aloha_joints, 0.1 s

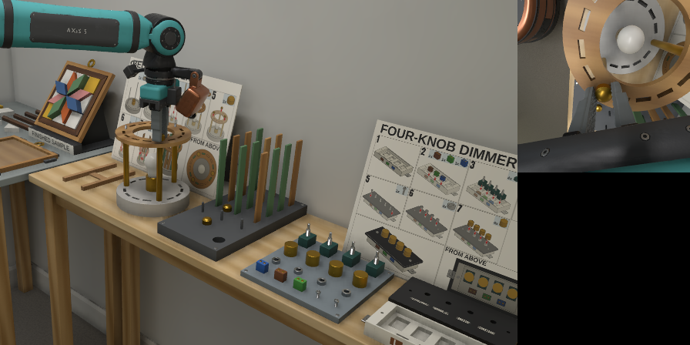R joints 25 2 94 0 84 52, 616 -264 202, 0 0 -100, 98 22 0, 21. Camera -409 -1043 619, 83 42 -36, 47 -88 7
[0.445, 0.027, 1.636, 0.000, 1.474, 0.906, 0.19]

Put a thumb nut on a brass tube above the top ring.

[0.444, 0.029, 1.638, -0.001, 1.472, 1.465, 0.09]
